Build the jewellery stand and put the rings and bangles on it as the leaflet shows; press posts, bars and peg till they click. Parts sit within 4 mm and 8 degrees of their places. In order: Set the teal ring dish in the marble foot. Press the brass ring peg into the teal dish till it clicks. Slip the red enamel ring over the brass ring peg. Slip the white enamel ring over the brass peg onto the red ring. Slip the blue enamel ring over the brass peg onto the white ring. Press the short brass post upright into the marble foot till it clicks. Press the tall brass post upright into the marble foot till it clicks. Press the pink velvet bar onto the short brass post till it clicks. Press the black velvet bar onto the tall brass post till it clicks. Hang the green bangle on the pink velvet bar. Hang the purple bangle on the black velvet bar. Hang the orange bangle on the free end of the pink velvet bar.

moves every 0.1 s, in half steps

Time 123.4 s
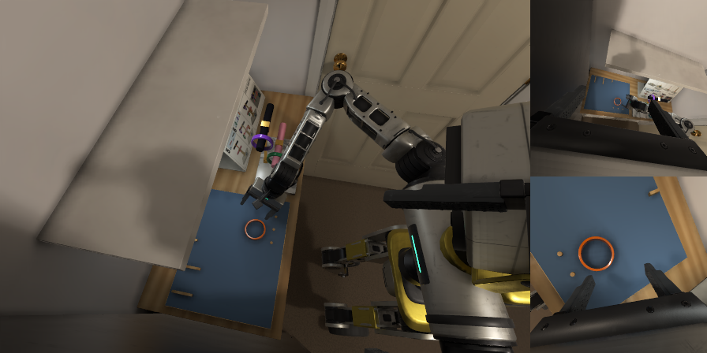C562 R487707327458589482416469544088e549631392 L522555259432567530526484595110e556573195

R501514456461502503500e513522512
R503506460461504503500e513518510
R504502466463504504500
R503494472463506506500
R503488476463508506500
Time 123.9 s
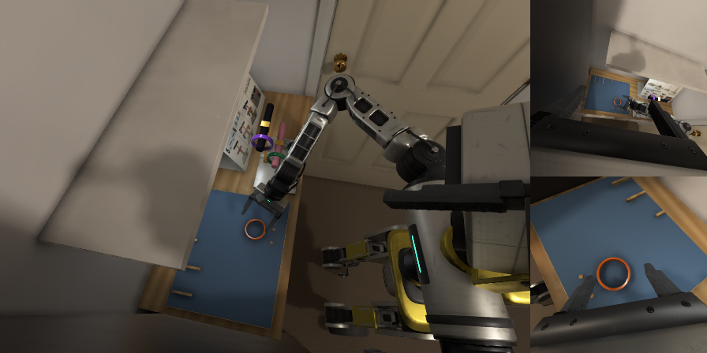C562 R488708318453576455419483556088e553637395 L521555258432567530526484595110e556573195

R504486482463508506500
R505484491463510506500
R502488496463512508500
R498498496467512508500
R489522491477510505500
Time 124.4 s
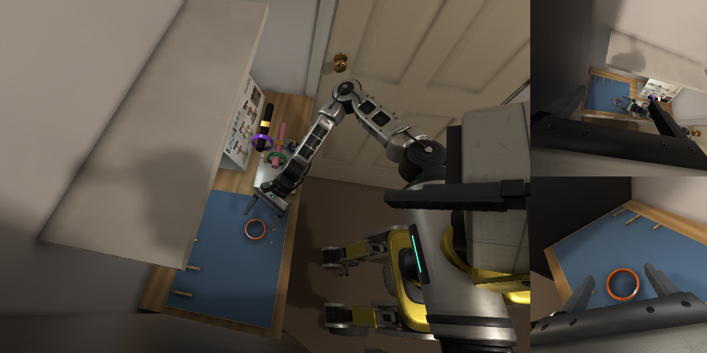C562 R488705316445557439425497566088e562645399 L522555259432567530526484595110e556573195

R482540484488506503500
R488532486494502501500
hold
hold
hold
hold
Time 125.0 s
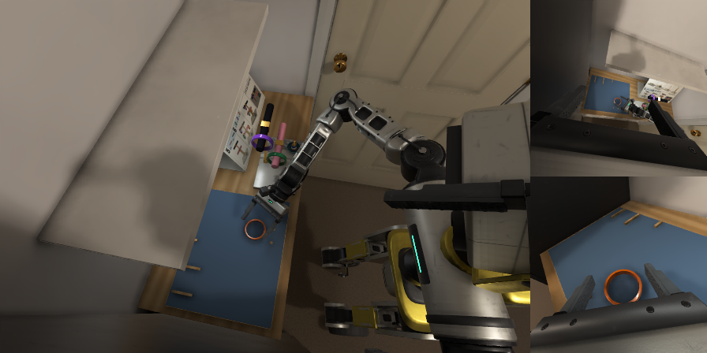C562 R486711314442553437427500568088e562653397 L522555259432567530526484595110e556573195

Re504506500
Re510518499
R500500500e514524500
Re516528498
Re519532496
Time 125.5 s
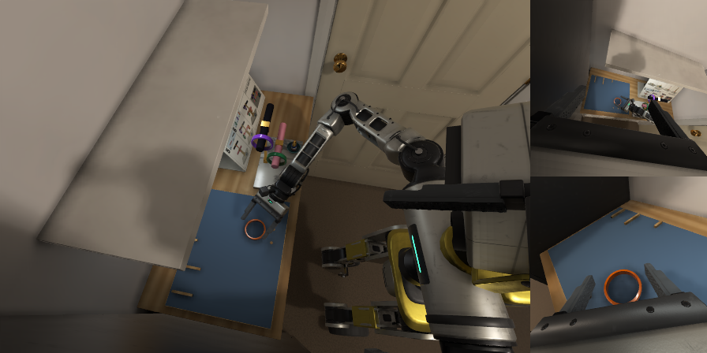C562 R486711314442553438427500568088e564657397 L521555258432567530526484595110e556573195

Re521534496
Re521536494
Re521540490
Re524542489
Re524544487
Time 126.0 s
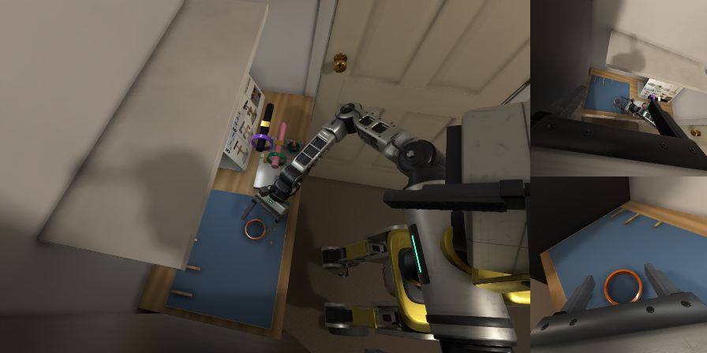C562 R486711314443553437427500568088e570667395 L521555259432567530526484595110e556573195

Re524546483
Re525548479
Re525552473
Re526556467
Re527558461
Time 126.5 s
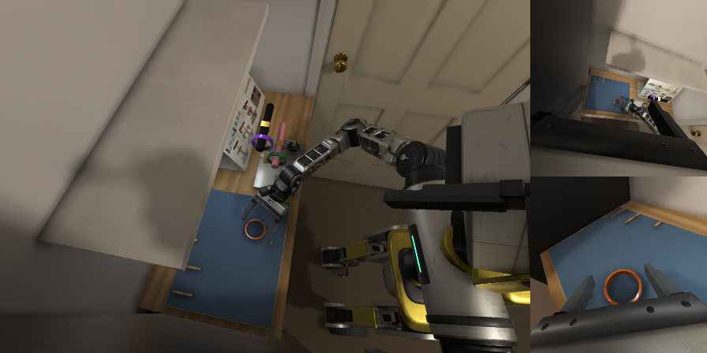C562 R486711314443553437427501568088e577680389 L522555259432567530526484595110e556573195

R498500500e526558455
Re519546460
hold
hold
hold
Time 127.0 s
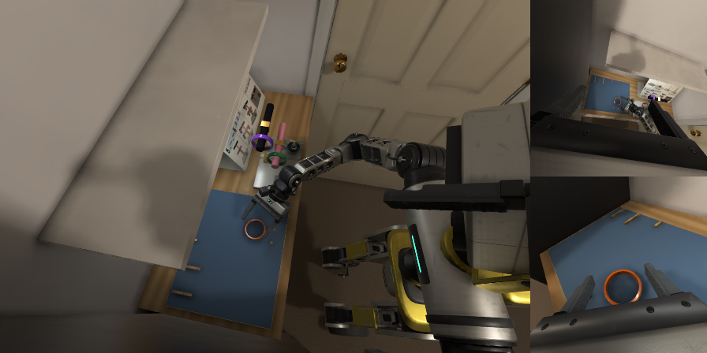C562 R486711314442553438427500568088e581689382 L521555259432567530526484595110e556573195

R502520500
R502538502
R502542500
R500528500
R500514500
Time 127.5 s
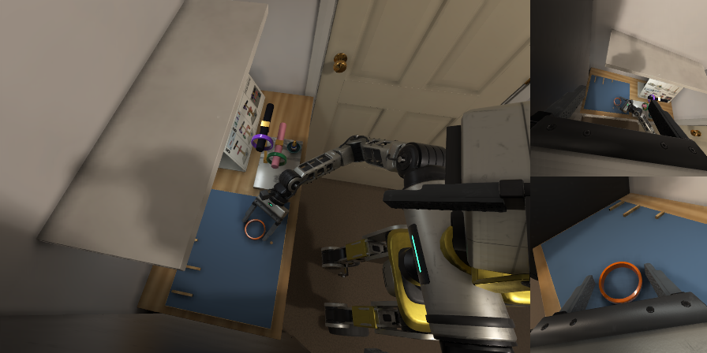C562 R486718314442553438427500568088e582690381 L521555259432567530526484595110e556573195

R500506500502500500500
R500502500
hold
hold
hold
R500498500500500500480
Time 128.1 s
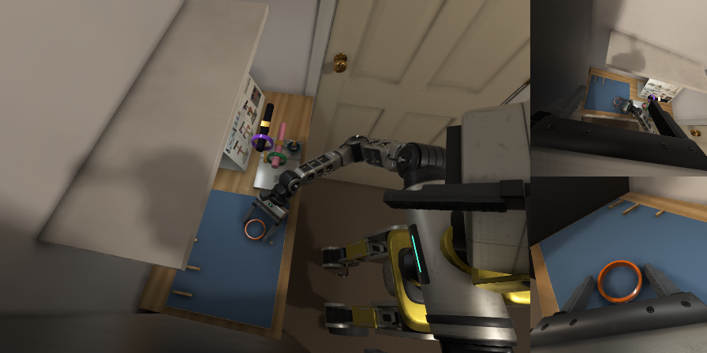C562 R486719314442553438427500568088e582690381 L521555258432567530526484595110e556573195

hold
R500500500
hold
R500500500500500500494
R500500500
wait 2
R500462500498502500500
R500424502496504498500
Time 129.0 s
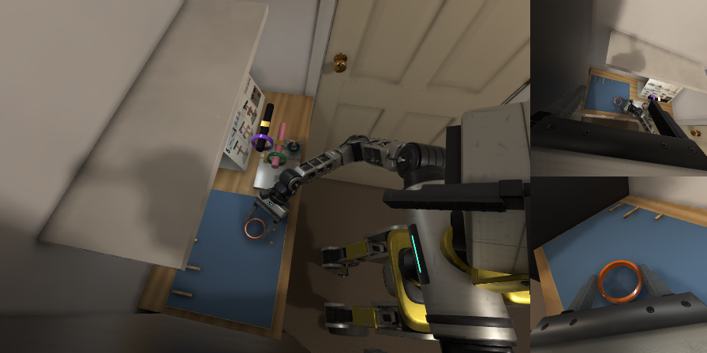C562 R486713314442553438427501569073e582690381 L521555259432567530526484595110e556573195

R505402507491510491500
R512402514482518484500
R519404522476522481500
R525408527476522481500e514482520
R528410532476522481500
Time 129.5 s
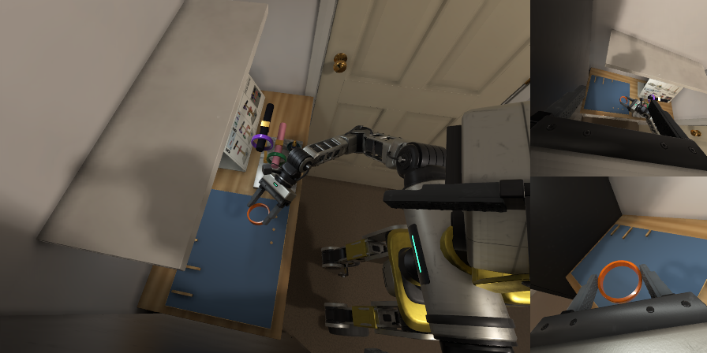C562 R491688319439551439442523578073e582685387 L521555259432567530526484595110e556573195

R530412534476524481500
R533416540476524481500
R535420544476524481500
R536424553474522481500
R535432561474522481500
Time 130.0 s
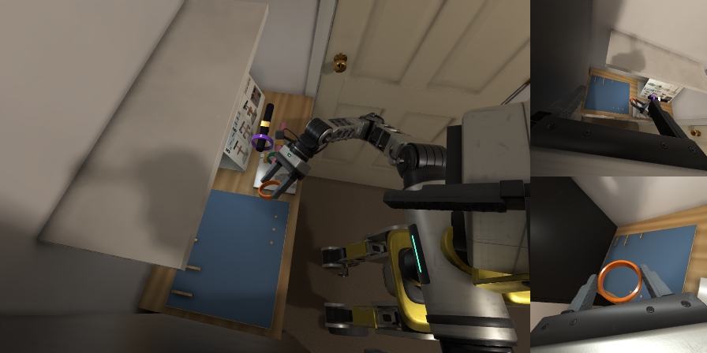C562 R500666331435549442465549580073e589677394 L521555258432567530526484595110e556573195

R536442571476524481500e539490509
R535452579476524481500
R532464586476524481500
R531472592476524481500
R531482594476524479500
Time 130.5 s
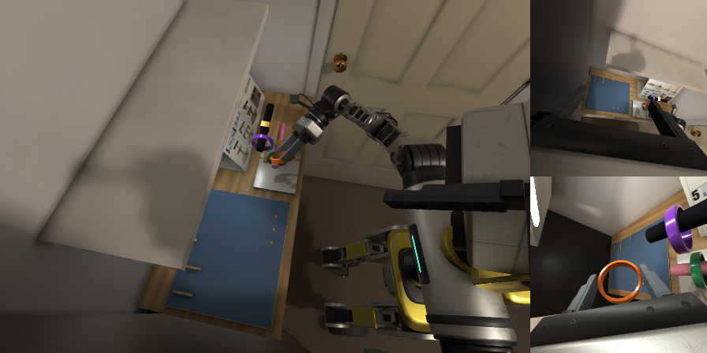C562 R509655353431548446493570571073e599677394 L521555258432567530526484595110e556573195

R529490596476524479500
R526498600474522481500
R524504602474522481500
R522510599476524481500
R520516599476524479500
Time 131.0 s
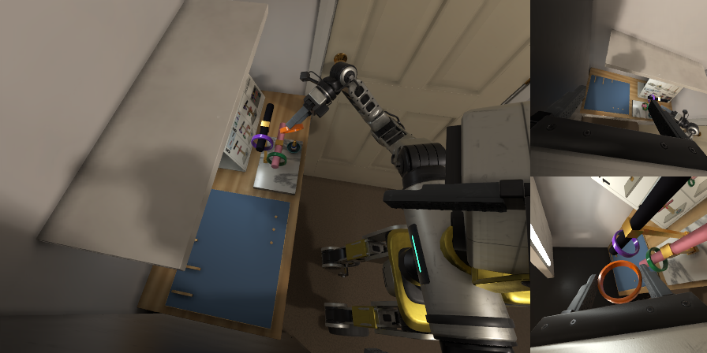C562 R516656379429549450520582553073e604679392 L521555259432567530526484595110e556573195

R518524599476524479500
R516530599476524481500
R511540594476524481500
R507548590476524481500
R502558583478524479500
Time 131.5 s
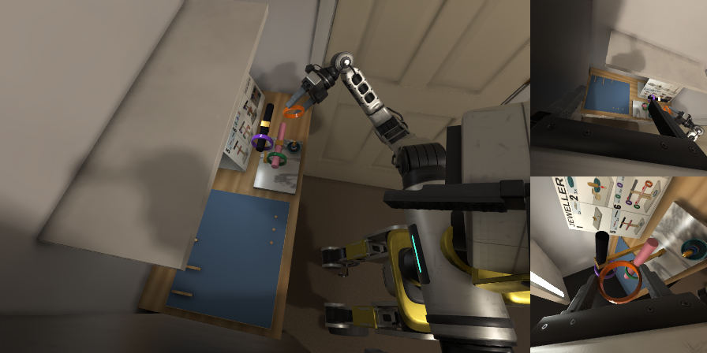C562 R519664402428551453541586530073e606678392 L522555258432567530526484595110e556573195

R497568576478524479500
R490574567478524479500
R487580559476524481500
R484584546476524481500
R483580528478524481500
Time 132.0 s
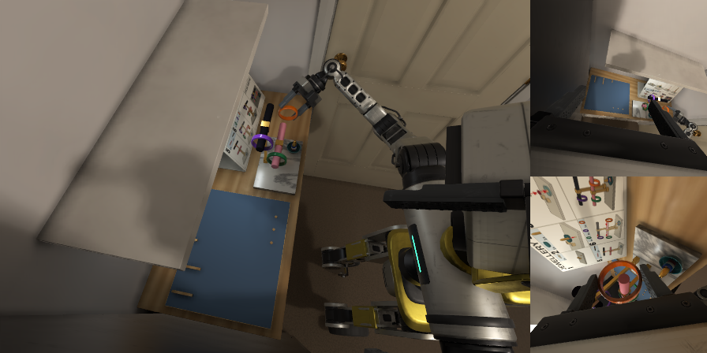C562 R516686419428555457562579497073e605676394 L521555259432567530526484595110e556573195

R481550490486518486500
R485520456491512491500
R493502461e508520485
hold
hold
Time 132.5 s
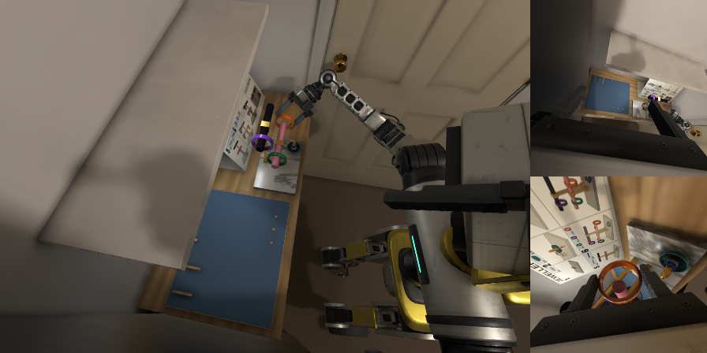C562 R514691413428557460566574488073e606680391 L522555258432567530526484595110e556573195

hold
R493500473498500500500
R486500446
R486506434
R487510438
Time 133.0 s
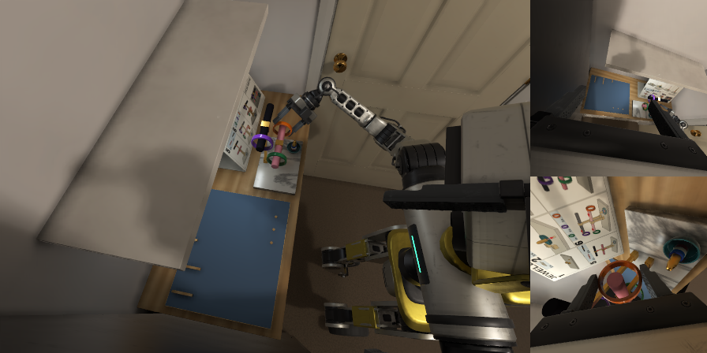C562 R511691403428557459566574487073e607683388 L521555258432567530526484595110e556573195

R491514457
R495514475
R499510490
hold
hold
R500500500500500500515
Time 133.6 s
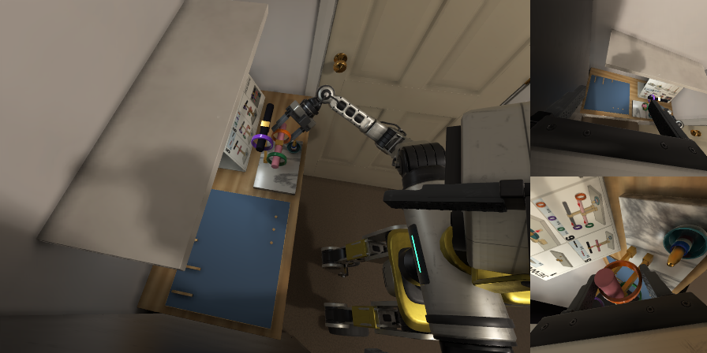C562 R510694398428556459566574487073e609685386 L522555259432567530526484595110e556573195

hold
hold
hold
hold
hold
R526482515
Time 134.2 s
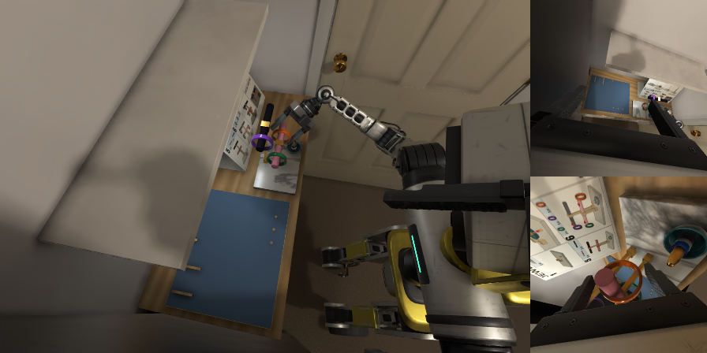C562 R511693398428556459566574487088e609685386 L521555258432567530526484595110e556573195

R555466529
R580474540
R594494542
R602512542
R600522540
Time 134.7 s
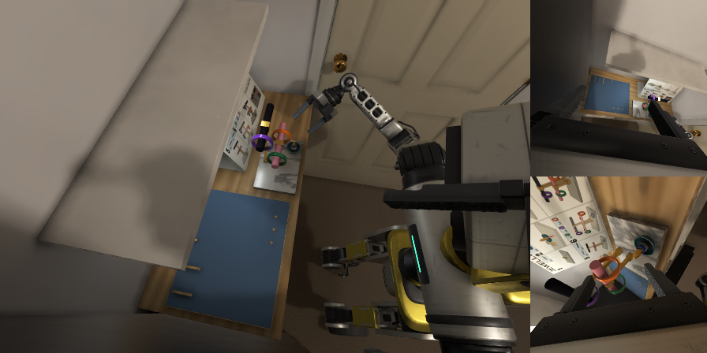C562 R534690409428556459566574487088e619684383 L521555258432567530526484595110e556573195

R590524535e531504478
R573520529
R542514517
hold
hold
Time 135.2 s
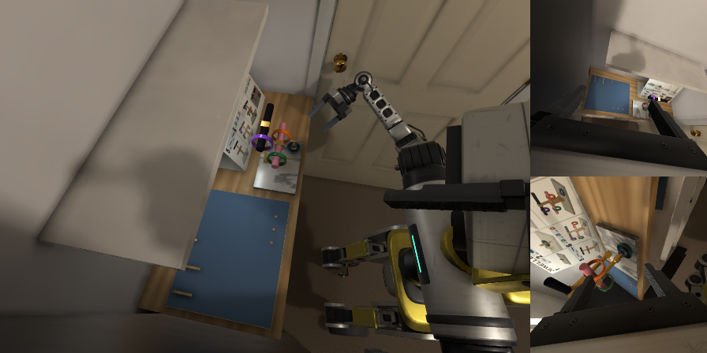C562 R546694414428556459566574487088e625684379 L521555259432567530526484595110e556573195

hold
hold
R500500500
hold
hold
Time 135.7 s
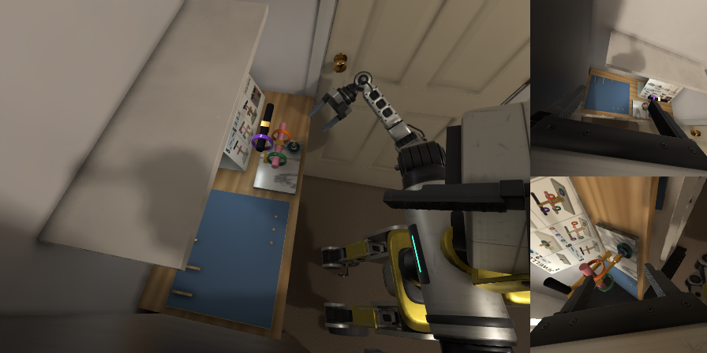C562 R546694414428556459566574487088e624684379 L521555258432567530526484595110e556573195

hold
hold
hold
hold
hold
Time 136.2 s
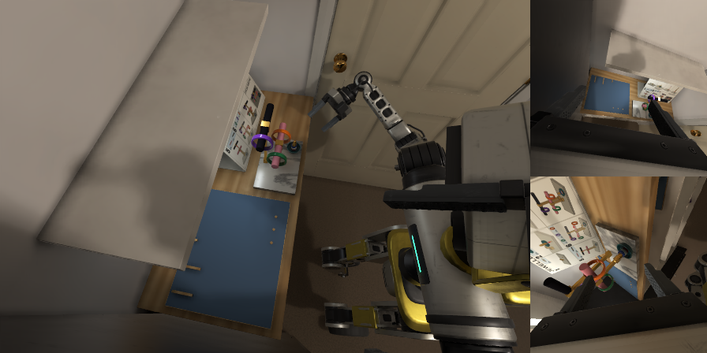C562 R546694414428556459566574487088e624684379 L521555258432567530526484595110e556573195

done
